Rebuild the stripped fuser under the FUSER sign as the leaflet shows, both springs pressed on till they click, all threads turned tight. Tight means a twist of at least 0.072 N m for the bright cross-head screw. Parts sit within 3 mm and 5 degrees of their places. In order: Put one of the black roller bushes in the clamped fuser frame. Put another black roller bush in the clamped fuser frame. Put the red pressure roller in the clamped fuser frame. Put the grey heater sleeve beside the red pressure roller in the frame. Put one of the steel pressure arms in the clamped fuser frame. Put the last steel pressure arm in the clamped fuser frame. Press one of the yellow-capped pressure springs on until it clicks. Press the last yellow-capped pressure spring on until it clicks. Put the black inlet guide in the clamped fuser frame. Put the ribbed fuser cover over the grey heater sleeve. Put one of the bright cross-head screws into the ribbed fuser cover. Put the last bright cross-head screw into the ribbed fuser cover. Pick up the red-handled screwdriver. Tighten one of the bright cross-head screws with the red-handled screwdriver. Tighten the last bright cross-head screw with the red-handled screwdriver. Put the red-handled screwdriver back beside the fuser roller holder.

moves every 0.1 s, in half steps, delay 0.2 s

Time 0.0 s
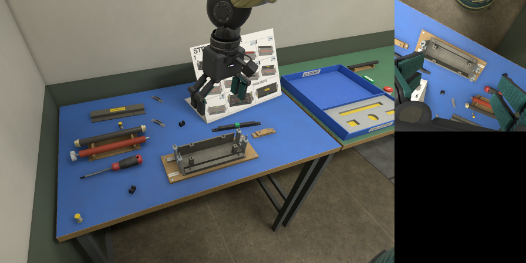C544 R516595375500600499415500447112e604464338

hold
R500496500
R500484500e500484500
R500468500e500466500
R500454500e500456500
R500448498e505456497
R500452500e503458496
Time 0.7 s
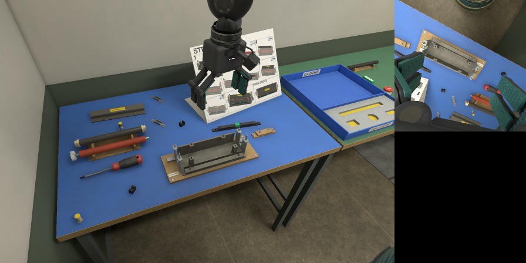C544 R516589376500600499415500447112e605461338

R500460500e500460500
R498462500e500460502
R498458500e500458500
R500458498e500458500
R500462498e498460502
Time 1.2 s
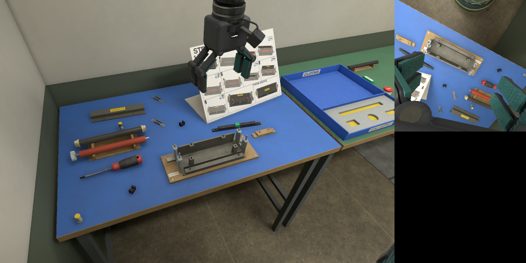C544 R516577376500600499415500447112e605449337

R500472500e493464505
hold
hold
hold
hold
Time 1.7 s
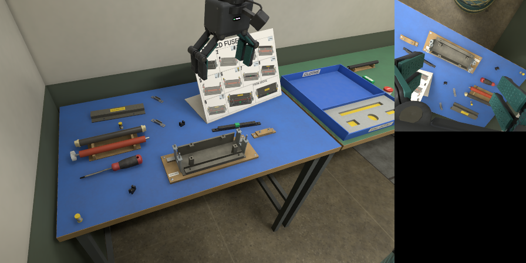C544 R516570375500600499415500447112e604440338

hold
R510492492500500500460
R526484483500500500460
R554482466500500500460
R580484451500500500460
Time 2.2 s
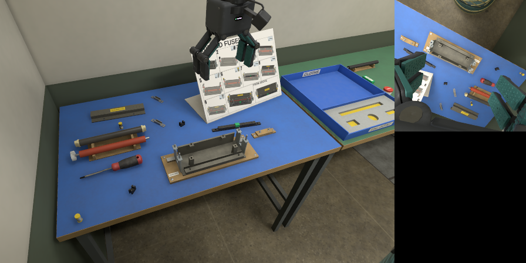C544 R517569375500600499415500447100e605440337

R594492440500500500468
R599498437
R595504438e578476459
R585510444e569482465
R564514460e544488476
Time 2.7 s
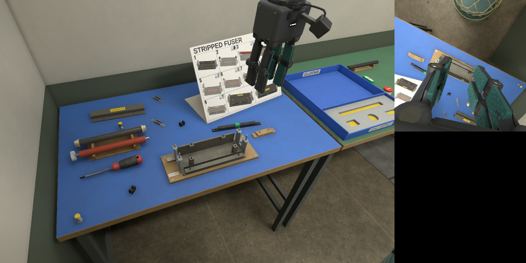C544 R540567361500600500415500447040e623432326

R536514477
R512510490
R503504496
R500500500500500500500
hold
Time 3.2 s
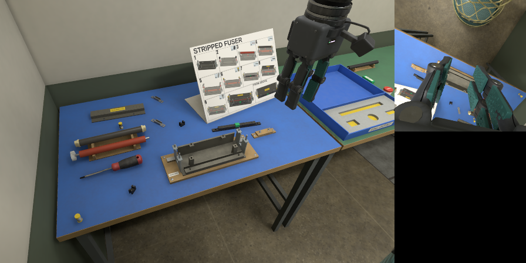C544 R552570353500600500415500447040e633429321

hold
B494500500
B484500500
B474500501
B464500501
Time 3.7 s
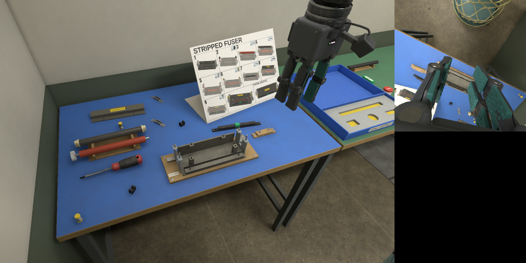C544 R553571352500600499415500447040e633429320

B455500501
B446500501
B440500502
B436500502
B433500501
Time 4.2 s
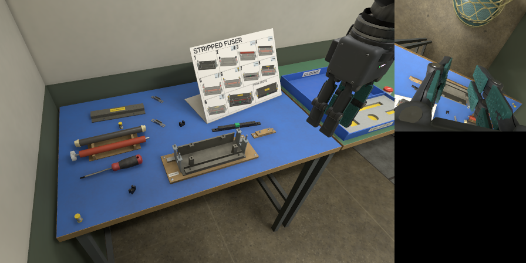C544 R565571332500600499415500447040e644429302

B434500501
B436500502
B439500502
B446500501
B454500501
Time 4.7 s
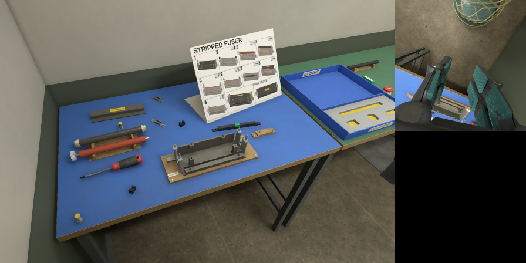C544 R584570301500600500416500446040e662429272

R497502504 B462500501
B472500500
B483500500
B495500501
B503500507
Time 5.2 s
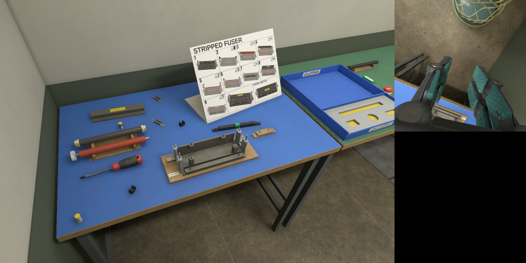C544 R595570283500600500416500446040e675429252

B508500516
B513500527
B518500537
R496500499 B522501547
B526501556
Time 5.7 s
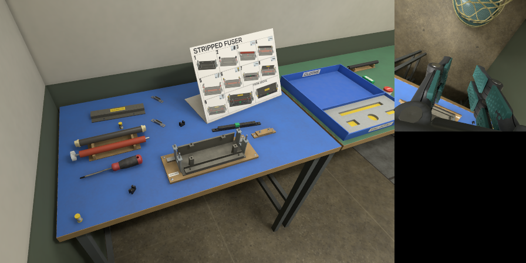C544 R586570282500600500419500441040e670429255

B530502562
B533502569
R496500499 B534502572
B536502577
B537503578
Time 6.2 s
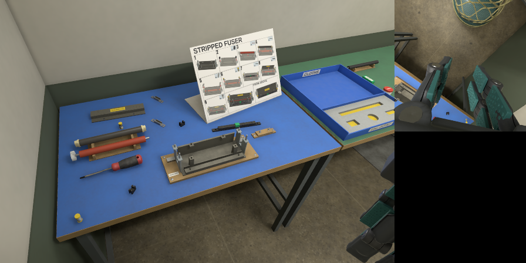C544 R552570278500600500435500424040e643429269

R498500498 B538503579
B537503577
B536502575
B534502571
B531502568
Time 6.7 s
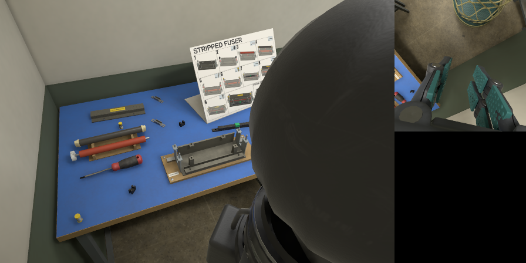C544 R512570261500600500460500408040e601429279

B528502561
B526502553
B521501544
B516501534
R506498501 B512501525
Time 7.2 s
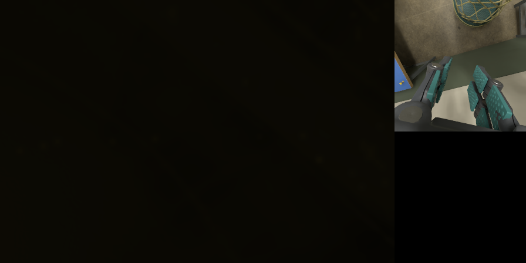C544 R486570239500600500482500402040e566429278

B507501514
R502500502 B503500503
B504500492
B510500481
B516500469
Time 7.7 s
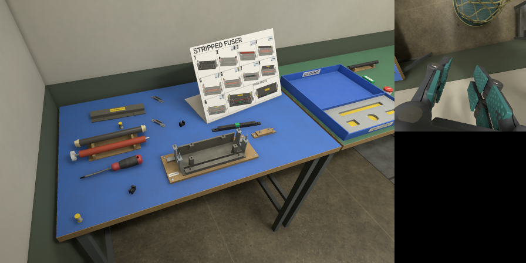C544 R479570234500600500488500401040e555429276

R495502503 B522500457
B527499447
B531499437
B536498431
B539497425
